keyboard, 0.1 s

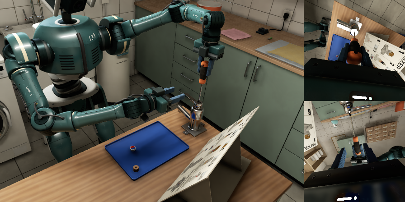R 124 565 867, 80 6 60, -60 0 80, 50. L 238 508 955, -1 100 -2, 74 0 -67, 32. Base. Camera 821, 3 57 82, 100 -5 0

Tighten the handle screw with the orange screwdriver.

L> w1 e13 x4
